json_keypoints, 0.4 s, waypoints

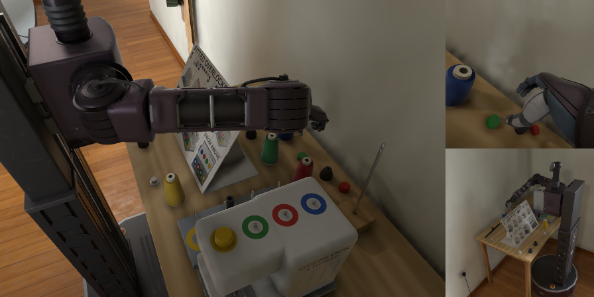R 603 -92 120, 7 -2 -100, 100 -4 7, 48, tips 13 9 105, 20 69 105, 5 69 105, -8 34 55, -18 33 50. Base. Camera 98 -644 769, 26 65 -72, 92 -39 -2
{"arm": {"points": [595.2, -90.1, 239.4, 569.3, -90.6, 117.4, 636.9, -93.5, 121.9], "thumb": [12.6, 8.9, 104.9], "index": [20.0, 69.2, 105.3], "middle": [5.0, 69.2, 105.4], "ring": [-7.9, 33.5, 55.2], "little": [-18.0, 33.1, 50.0]}, "base": [0.0, 0.0, 0.000]}

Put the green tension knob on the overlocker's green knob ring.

{"arm": {"points": [592.4, -99.3, 167.5, 558.6, -90.8, 47.7, 624.0, -109.1, 47.2], "thumb": [12.5, 9.2, 104.9], "index": [20.0, 69.3, 105.3], "middle": [5.0, 69.4, 105.4], "ring": [-8.0, 33.3, 54.7], "little": [-17.9, 33.1, 50.1]}, "base": [-0.2, 0.1, 0.000]}
